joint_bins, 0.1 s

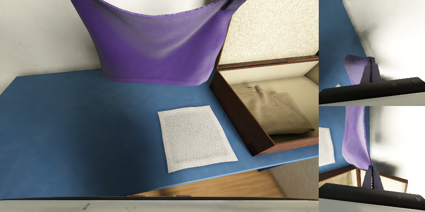R joints 129 47 -91 110 -96 83 -25, 538 -181 402, 73 5 -68, 68 -3 73, 3. L joints 125 47 -82 108 -101 91 143, 540 209 430, 76 1 -65, 65 -11 75, 3. Torso joints 315. Base. Head 0 52. Camera 146 0 478, 62 0 -78, 0 -100 0

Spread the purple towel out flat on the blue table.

129 129 128 129 127 130 127 0 126 128 128 131 128 128 137 1 128 128 128 128 128 128
